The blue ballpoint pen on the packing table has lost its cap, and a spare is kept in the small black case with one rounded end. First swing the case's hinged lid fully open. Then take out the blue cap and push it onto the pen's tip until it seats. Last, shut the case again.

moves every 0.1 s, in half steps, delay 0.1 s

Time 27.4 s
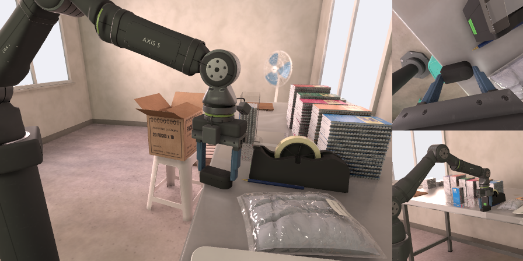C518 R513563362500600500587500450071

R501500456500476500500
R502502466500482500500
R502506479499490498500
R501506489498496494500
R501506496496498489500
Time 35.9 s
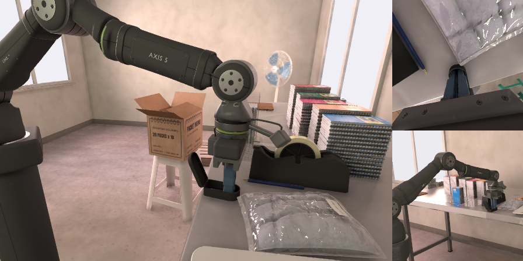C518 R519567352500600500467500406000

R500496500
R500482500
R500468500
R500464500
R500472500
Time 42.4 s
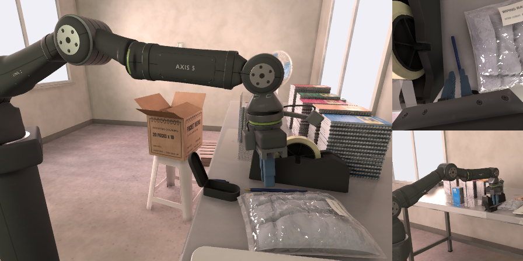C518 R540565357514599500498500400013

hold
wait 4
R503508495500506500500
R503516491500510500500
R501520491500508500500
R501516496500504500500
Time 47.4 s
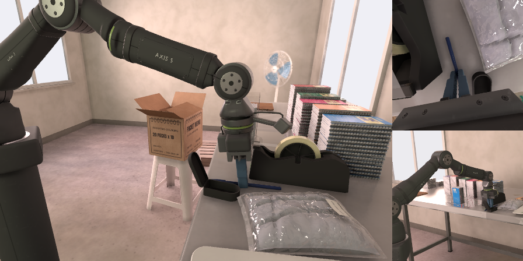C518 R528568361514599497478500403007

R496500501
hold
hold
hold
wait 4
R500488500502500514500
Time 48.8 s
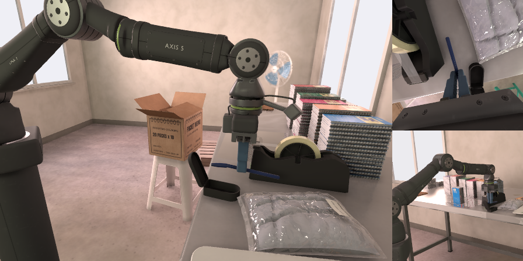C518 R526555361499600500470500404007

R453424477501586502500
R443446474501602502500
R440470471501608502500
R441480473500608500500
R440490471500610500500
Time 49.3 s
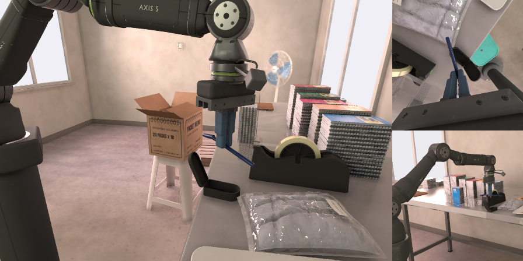C518 R514542355499600502412500452007

R441494473500610500500
R439500473500610500500
R438500471500612500500
R441502473501610502500
R443504472501608502500
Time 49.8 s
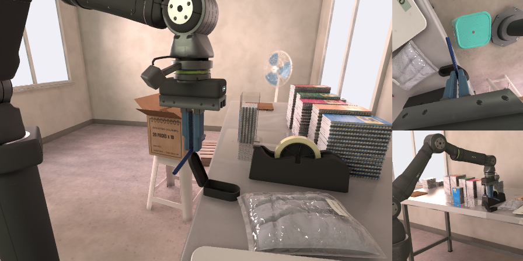C518 R497541347501600502416500554007

R441512473500610500500
R441518473500608500500
R442532474501606502500
R445546473499602503500
R458566480499580504500
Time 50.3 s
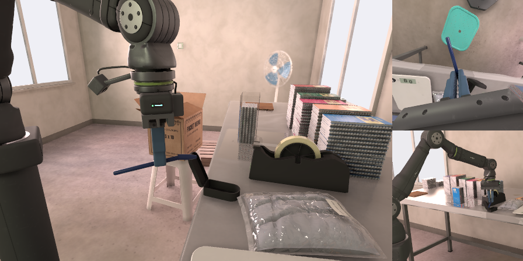C518 R482548340502600501495500600007

R470580486501554508500
R487590493502526512500
R497586497502508512500
R504570499
R506554500499500503500
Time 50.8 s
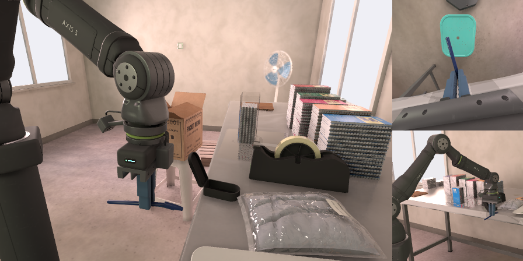C518 R478569338494600502520499598007

R504526501
R502510499500500500500
hold
hold
hold
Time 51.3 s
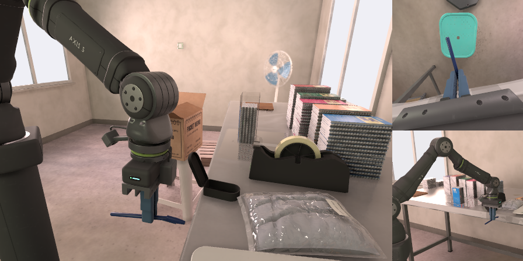C518 R479572338493600502521500598007

hold
hold
hold
hold
R508500499501500502500
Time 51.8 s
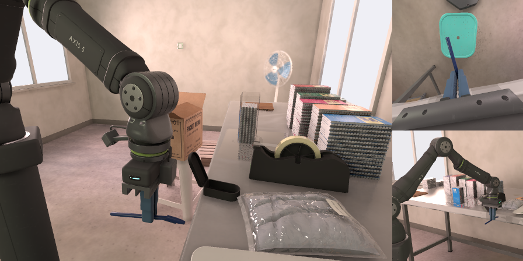C518 R479572338493600502520500598007

R514500498
R518500496501500502500
R514500498501500502500
R514500498
R510500497
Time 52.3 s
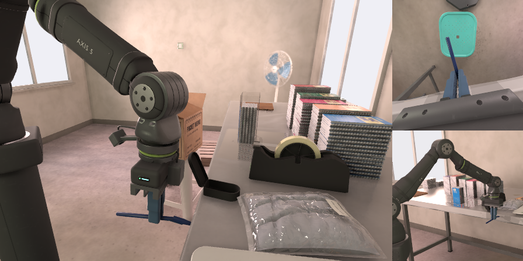C518 R483572338492600502520500598007

R510502497
R511502496
R512502498
R510502499
hold
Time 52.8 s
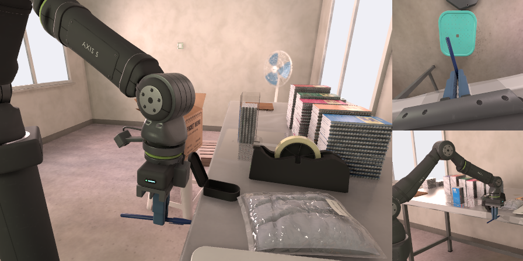C518 R484573337491600502520500598007

R508498498
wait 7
R508498498
R510498497
hold
R508498498
R498498501
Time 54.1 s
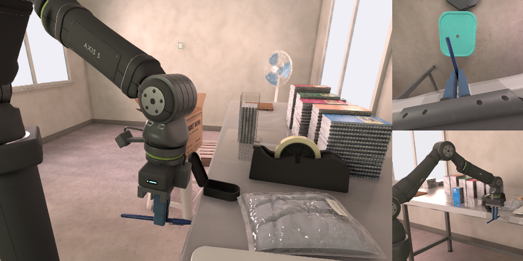C518 R485573337490599502520500598007

R488496502
R478496505
R475498506
R484500503
hold
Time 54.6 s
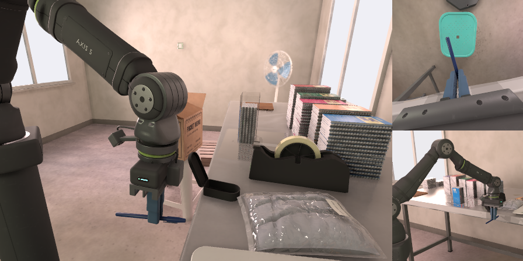C518 R481572338492600502521500598007

hold
hold
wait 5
R500470500
R500438500501498502500
R504404501500494506500
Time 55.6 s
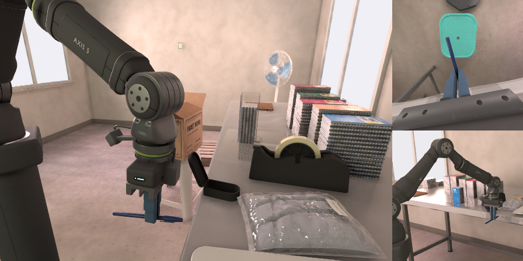C518 R480569338492600502520500598007

R512392505501484510500
R533400511501452508500
R555420514501420504500
R569448518501400502500
R571466519500392500500
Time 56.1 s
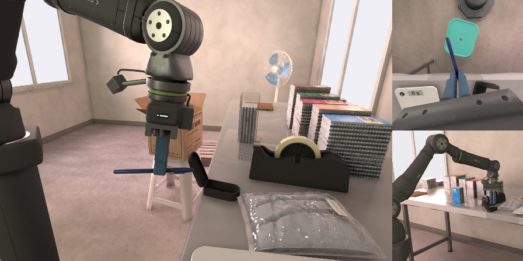C518 R488545340487599498480500598007

R576480520500388500500
R576488520500390500500
R574496521500392500500
R574498521499392498500
R575502518499390498500
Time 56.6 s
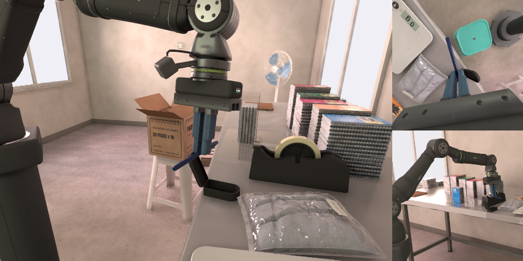C518 R507541346494599488407499538007

R573502519499392498500
R576506520500390500500
R576510520500388500500
R576522520500390500500
R571530519501394497500
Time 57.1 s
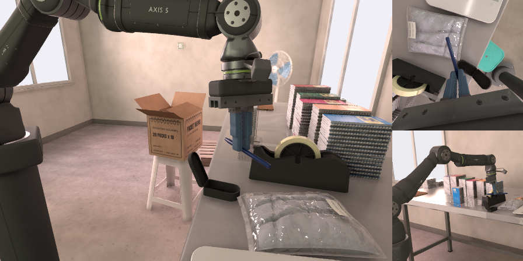C518 R525542350506599488412499453007

R566546517502402499500
R557558513500414500500
R539574511500442500500
R518578505500470500500
R507570502
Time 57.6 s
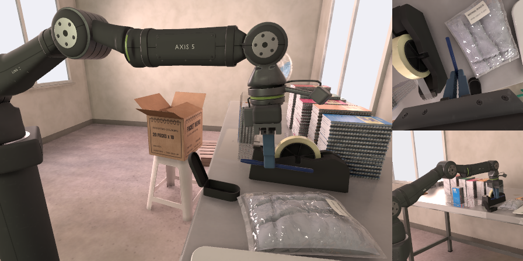C518 R540555354512599496471500404007

R502554499
R500538500
R500528500500500500510
R500514500500500500508
hold
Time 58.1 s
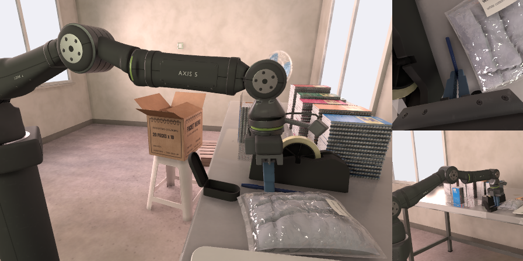C518 R541568354512599497475500403007

hold
R500500500
hold
hold
hold
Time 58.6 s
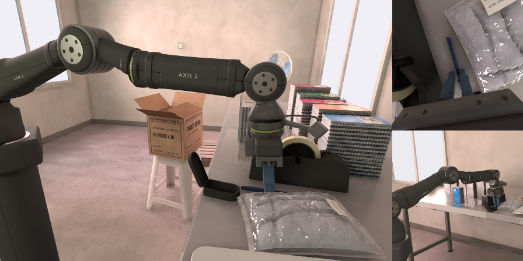C518 R541568354512599497475500403015

hold
hold
R500472500
R499446503499500496500
R493434511496500489500
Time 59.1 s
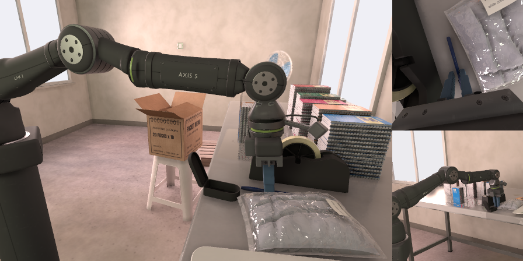C518 R541567354512599497475500403015

R483444520494500481500
R476446524493502477500
R464448530492502475500
R443452537493502473500
R420456544493502471500
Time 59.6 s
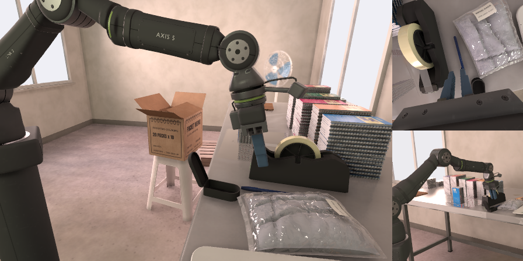C518 R536552359528596491474499403015

R405466545493502473500
R400478542493500473500
R393494534492502467500
R394510523490502461500
R395520512488504456500
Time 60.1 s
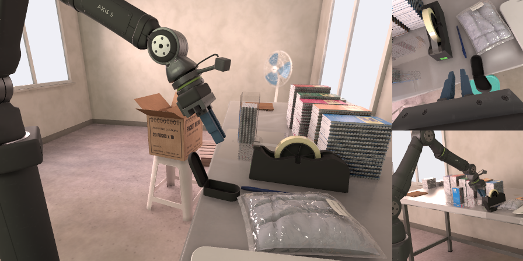C518 R513544369553584485473500404015

R406526494486506456539
R437530474487508466500
R466534458493508477500
R489534453496508487500
R500528460498506492500
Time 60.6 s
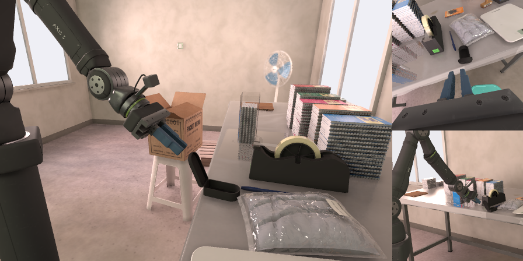C518 R493552365576560474467500406027

R503518478
R501506491499502498500
R500500500
hold
hold
